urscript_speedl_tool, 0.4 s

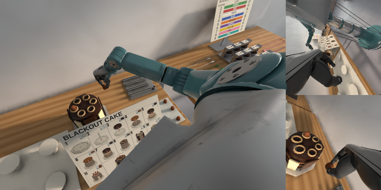R -195 536 481, 0 100 -1, -87 0 49, 7, tips 15 32 124, 16 62 125, 7 45 62. L -539 487 -263, -29 87 40, -79 2 -61, 24, tips 15 -20 124, 15 -74 126, 7 -43 74. Base. Head -48 52. Camera 1609, 0 79 61, 100 0 0

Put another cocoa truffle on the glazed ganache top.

speedl(in_tool([0.179, 0.153, 0.001, -0.01, 0.01, 0.31]), a=5) # right
rq_move(255) # right
set_thumb([0.000, 0.000, 0.000]) # right
set_index([0.000, 0.000, 0.000]) # right
set_middle([0.000, 0.000, 0.000]) # right
speedl(in_tool([0.000, 0.000, 0.000, 0.00, 0.00, 0.00]), a=5) # left
rq_move(192) # left
set_thumb([0.000, 0.000, 0.000]) # left
set_index([0.000, 0.000, 0.000]) # left
set_middle([0.000, 0.000, 0.000]) # left
set_base([0.000, 0.000, 0.000])
set_head([0.00, 0.00])
